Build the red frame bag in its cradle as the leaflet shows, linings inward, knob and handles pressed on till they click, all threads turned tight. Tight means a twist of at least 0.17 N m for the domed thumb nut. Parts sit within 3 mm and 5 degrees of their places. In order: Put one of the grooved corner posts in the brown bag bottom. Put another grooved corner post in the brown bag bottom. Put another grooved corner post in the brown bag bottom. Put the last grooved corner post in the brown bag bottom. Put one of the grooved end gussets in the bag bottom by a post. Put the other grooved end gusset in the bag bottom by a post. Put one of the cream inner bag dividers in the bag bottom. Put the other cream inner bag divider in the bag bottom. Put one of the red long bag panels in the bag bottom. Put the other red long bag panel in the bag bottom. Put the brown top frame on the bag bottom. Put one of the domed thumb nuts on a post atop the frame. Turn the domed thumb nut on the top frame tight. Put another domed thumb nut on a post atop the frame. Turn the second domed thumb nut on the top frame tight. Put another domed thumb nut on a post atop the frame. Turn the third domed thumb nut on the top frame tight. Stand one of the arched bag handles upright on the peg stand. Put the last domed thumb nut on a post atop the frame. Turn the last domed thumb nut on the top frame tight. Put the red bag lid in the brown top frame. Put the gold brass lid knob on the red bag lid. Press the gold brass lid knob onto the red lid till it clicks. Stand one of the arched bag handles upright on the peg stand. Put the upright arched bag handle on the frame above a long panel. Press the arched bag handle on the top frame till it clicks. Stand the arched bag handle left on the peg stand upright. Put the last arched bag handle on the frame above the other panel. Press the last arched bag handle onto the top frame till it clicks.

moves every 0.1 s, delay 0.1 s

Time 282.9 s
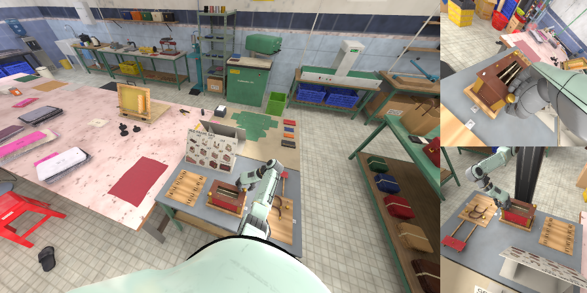C546 R539715364500600501401499513030t520531649i531580650m508581650r487549580e529655289 E523546

hold
Rt500504500i500497500m500497500
R500501500t500506500i500494500m500494500
R500502500500501500500t500506500i500494500
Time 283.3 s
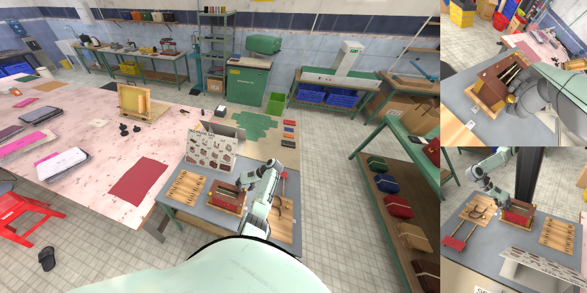C546 R539715364500600500401500513025t520534649i531578650m508578650r487549580e529654290 E523546

R500501500500502500500t500506500i500494500m500494500
R500500499500503500500t500502499i500498499m500499499
R500500499500504500500t500506498i499497499m500498499r500500498
R500500500500509500500t501510497i499496498m500496498r500500496
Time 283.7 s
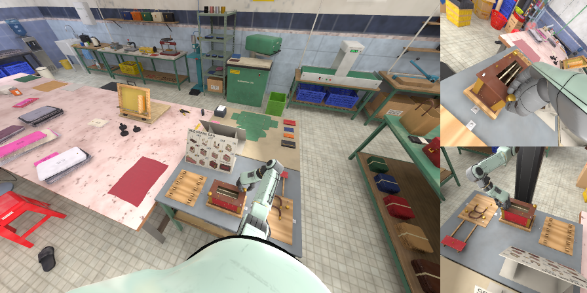C546 R539715364500600500402500518019t519537649i531574650m508575650r487549579e529655289 E523546

R500500500500524500500m500496498
R500499500500537500500i499495498m500495498r500500496
R500499499500542500500t502510497i499494498r500500497
R500499499501542500500t502512497m500494498r500500497
